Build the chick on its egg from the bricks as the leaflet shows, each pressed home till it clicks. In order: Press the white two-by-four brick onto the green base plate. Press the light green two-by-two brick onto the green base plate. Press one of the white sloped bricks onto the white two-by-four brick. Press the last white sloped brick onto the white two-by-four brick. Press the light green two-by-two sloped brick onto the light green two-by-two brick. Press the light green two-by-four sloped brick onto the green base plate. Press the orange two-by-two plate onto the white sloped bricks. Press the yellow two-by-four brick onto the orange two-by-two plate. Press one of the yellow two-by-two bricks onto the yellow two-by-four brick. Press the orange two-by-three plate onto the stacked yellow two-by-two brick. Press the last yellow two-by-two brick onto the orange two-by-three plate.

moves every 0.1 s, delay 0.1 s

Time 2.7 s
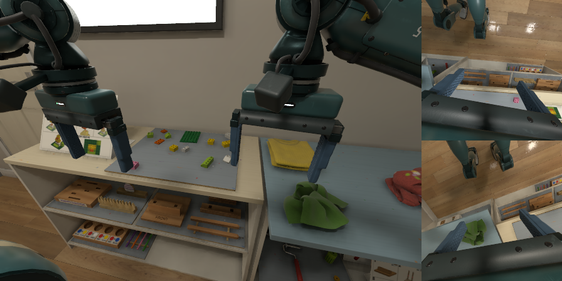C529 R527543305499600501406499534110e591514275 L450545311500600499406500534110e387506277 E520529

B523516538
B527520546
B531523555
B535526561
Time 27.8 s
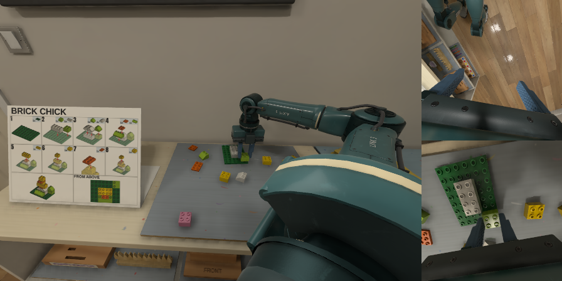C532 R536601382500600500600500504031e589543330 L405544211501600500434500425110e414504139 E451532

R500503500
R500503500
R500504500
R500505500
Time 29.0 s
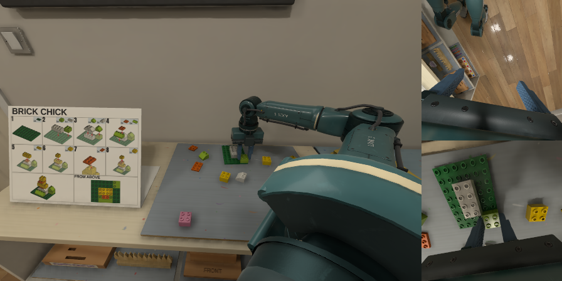C532 R536603383500600500600500504030e589543330 L405544211501600500434500425110e414504139 E451532

hold
hold
hold
R500501500500500500514
R500500500
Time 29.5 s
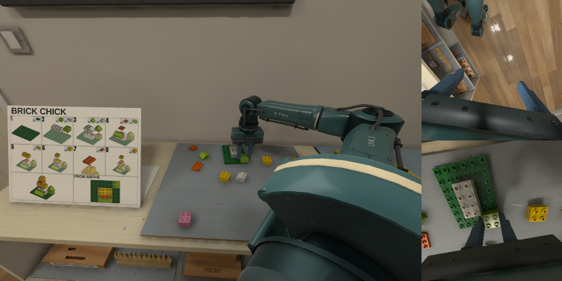C532 R536603383500600500600500504030e589543330 L405544211501600500434500425110e414504139 E451532

hold
hold
hold
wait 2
R500494500
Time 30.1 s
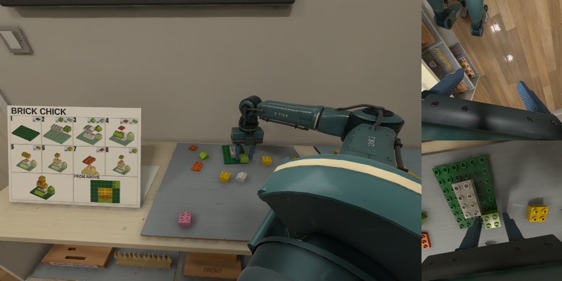C532 R536603382500600500600500504044e589543330 L405544211501600500434500425110e414504139 E451532

R501487499
R502480498
R506478496500501500509
R515483488499504500500
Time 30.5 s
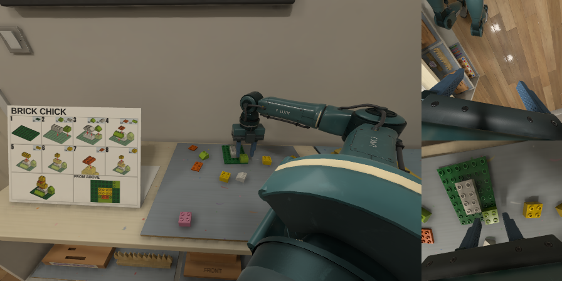C532 R536598382500600500600500504044e590543330 L405544211501600500434500425110e414504139 E451532

R526491479499508500500
R538498470500512500500
R545501464500515500500e534503452
R548503461500517500500e531505447 Le500502500
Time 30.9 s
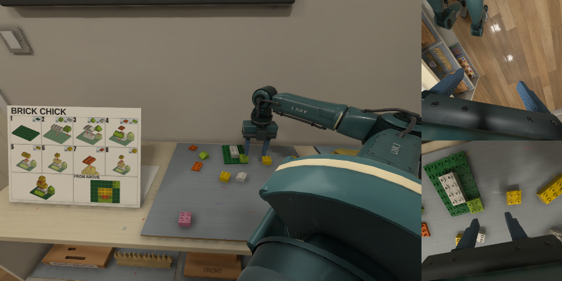C532 R547594374500600500600500493053e598542320 L405544211501600500434500425110e414504139 E451532

R549503461499517500500e527505443
R549503461499517500500e522503441
R547504462499516500500e516501443
R541505466499513500500e511501447
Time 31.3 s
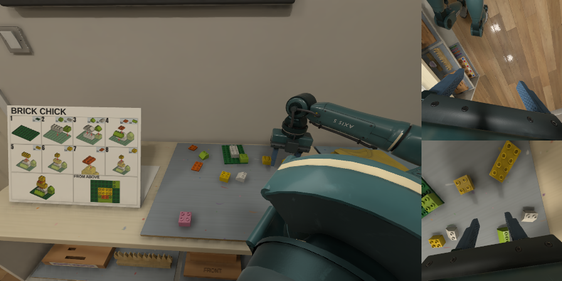C532 R567595357500600500595500469053e610544296 L405544211501600500434500425110e414504139 E451532

R533506473500510500500e505502459
R522510482e502504472
R513513490
R506511496
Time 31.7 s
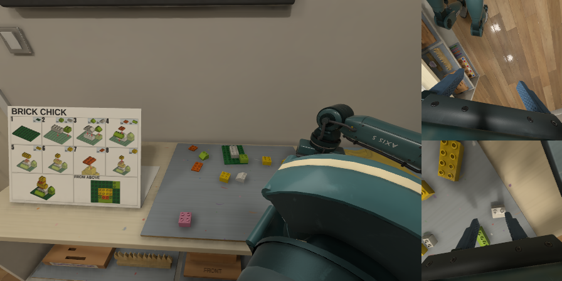C532 R581598346500600500590501456053e613546278 L405544211501600500434500425110e413505139 E451532

R502508499
R500504500
R500502500
hold
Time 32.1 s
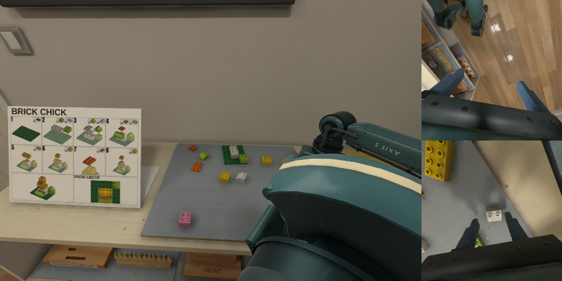C532 R583601345500600500590500456053e613546276 L405544211501600500434500425110e413505139 E451532

hold
R502502499500505500500
R503504497500509500500
R503506497500508500500
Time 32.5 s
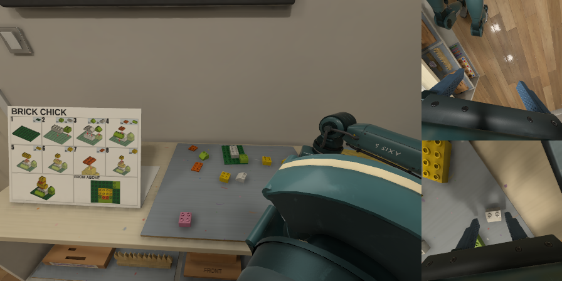C532 R583602344500600500588500452053e613546276 L405544211501600500434500425110e413505139 E451532

R502507499500504500460
R501506500500501500460
R500505500500500500460
R499503500500500500460
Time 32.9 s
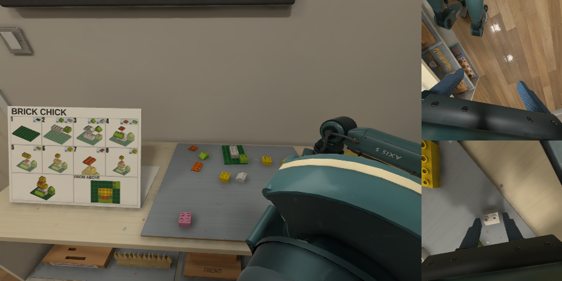C532 R584605344500600500585500447039e613546275 L405544211501600500434500425110e413505139 E451532

R500501500500500500465
hold
R500501500
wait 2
R500494501
R499488501
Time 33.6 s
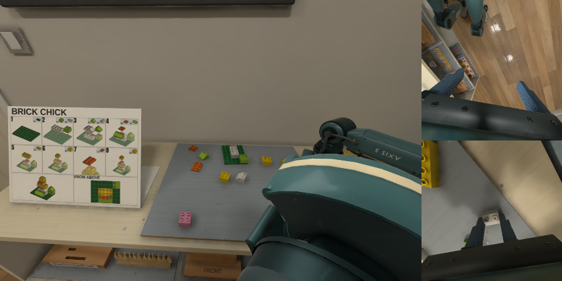C532 R584605344500600500585500447030e613547275 L405544211501600500434500425110e413505139 E451532

R495485505500497500500e500500507
R490486509500492500500
R487489513500482500500
R485492514500472500500
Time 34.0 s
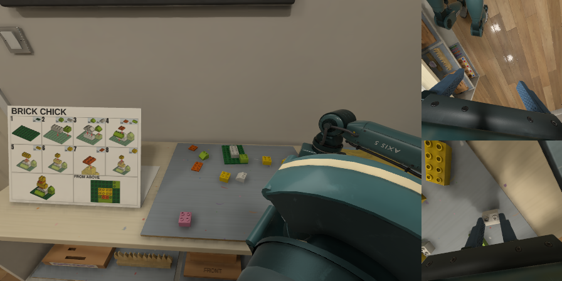C532 R582599346500600500587500452030e613546277 L405544211501600500434500425110e414505139 E451532

R484495515500466500500e497499524
R483496517500463500500e496501526
R482497518500461500500e495501527
R481497518500460500500e494500527
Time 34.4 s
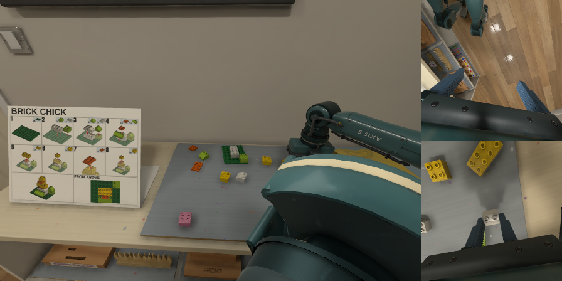C532 R575597352500600500600500496030e612545287 L405544211501600500434500425110e414504139 E451532

R481496517501461500500
R482496517501461500500
R482497518500461500500
R482497518500461500500e490500526
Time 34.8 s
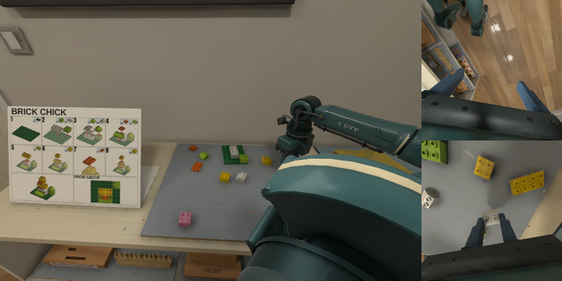C532 R567596360501600500586499551030e609544298 L405544211501600500434500425110e413505139 E451532

R481496518500460500500e491502523
R482496518500460500500e489501524
R482496518500461500500e488499524
R481497518500461500500e488499522
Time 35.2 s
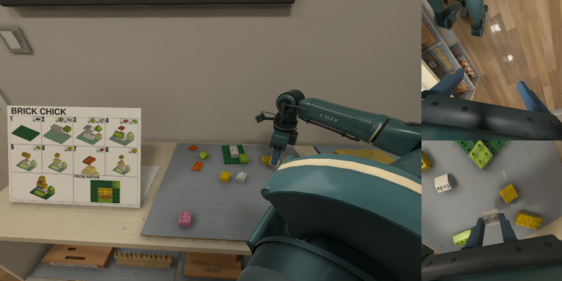C532 R560594367501600500544500590030e605544309 L405544211501600500434500425110e414504139 E451532

R481497517500461500500e487499522
R482497518500461500500e487499521
R482496518500461501500
R481496518500460501500
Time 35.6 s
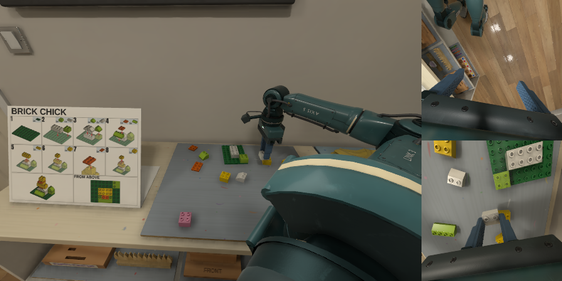C532 R552592375501600500489500599030e599543318 L405544211501600500434500425110e414505139 E451532

R482496517500460500500
R482497518500461500500
R482496518500460500500
R481496518501460500500
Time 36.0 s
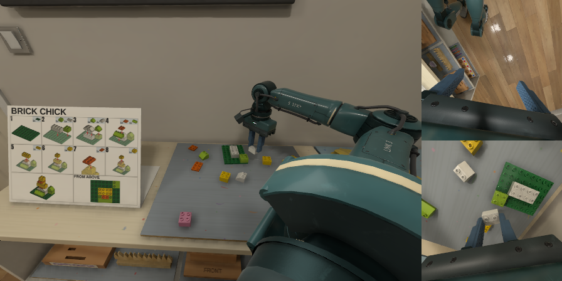C532 R544591382501600500437501577030e593542327 L405544211501600500434500425110e414504139 E451532

R481497518501460500500
R482497518500461500500
R483497516500464500500
R484498515500469500500
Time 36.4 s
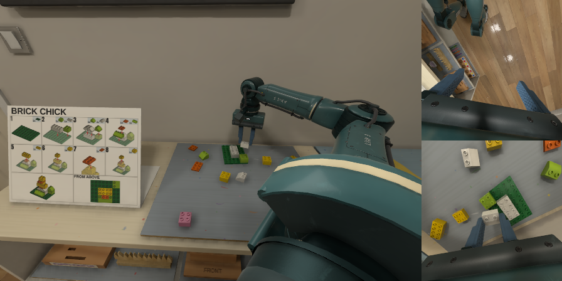C532 R536589390501600500405501530030e585542334 L405544211501600500434500425110e414504139 E451532

R484500516500478500500
R484503516500488500500
R488510511
R493516506501499500500
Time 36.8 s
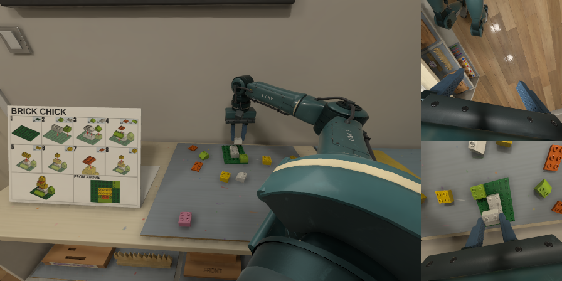C532 R529589397501600500400501497030e577542340 L405544211501600500434500425110e414504139 E451532

R498515503
R500510501500500500500
hold
hold
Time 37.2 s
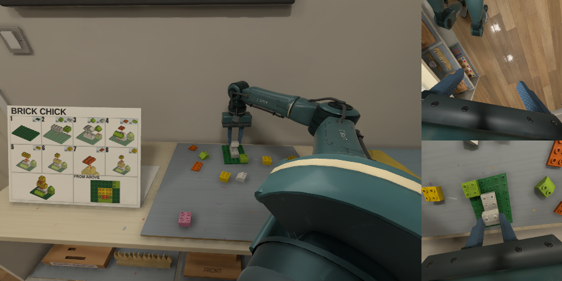C532 R528595398501600500400501496030e575543341 L405544211501600500434500425110e414504139 E451532

hold
R499501500
R499504500
R499506500
R499505500
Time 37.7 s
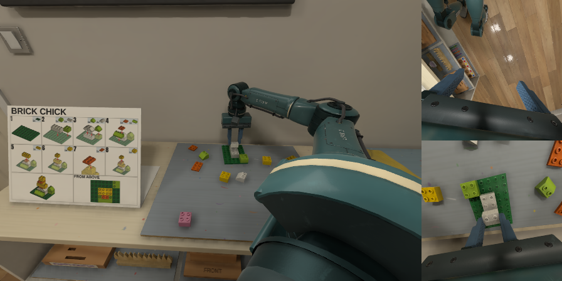C532 R527596398501600500400501496030e575543341 L405544211501600500434500425110e414504139 E451532

R499503500
R500503500
R500503501
R501504501499500500500
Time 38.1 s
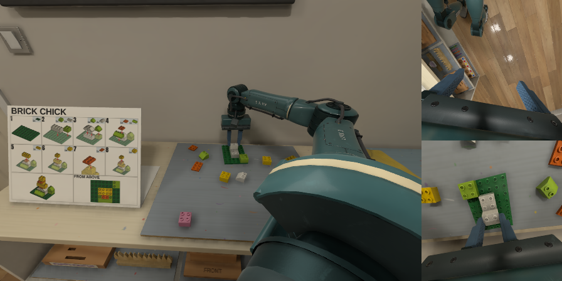C532 R527597398501600500400501496030e575543341 L405544211501600500434500425110e414504139 E451532

R501506501
R501508500499500500500
R500510500
R501512500
